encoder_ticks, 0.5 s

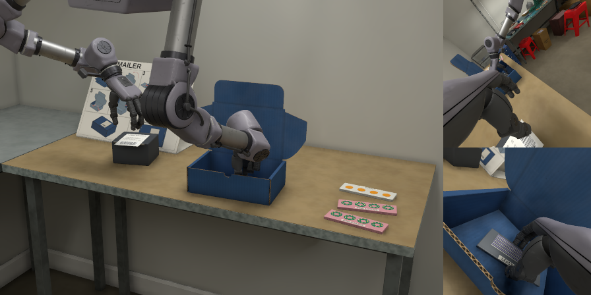R joints -27 7 94 -140 41 122, 269 -135 819, 0 0 -100, 79 61 0, 45, tips 16 16 125, 23 76 125, 5 76 125, -12 43 56, -28 40 51. L joints -49 38 122 -114 55 101, 120 192 956, 0 -1 -100, -17 99 -1, 66, tips 15 -7 125, 24 -87 125, 5 -87 126, -11 -40 66, -27 -38 59. Torso joints 627. Base. Camera -804 -1121 1415, 67 67 -32, 71 -71 1
1738,2123,3116,461,2512,3431,45,16,16,125,23,76,125,5,76,125,-12,43,56,-28,40,51,1488,2484,3440,751,2670,3193,66,15,-7,125,24,-87,125,5,-87,126,-11,-40,66,-27,-38,59,627,0,0,2048

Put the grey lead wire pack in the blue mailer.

1739,2122,3111,462,2509,3427,50,15,12,125,23,79,125,5,80,125,-12,43,56,-27,40,51,1489,2484,3440,751,2670,3193,66,15,-7,125,24,-87,125,5,-87,126,-11,-40,66,-27,-38,59,627,0,0,2048
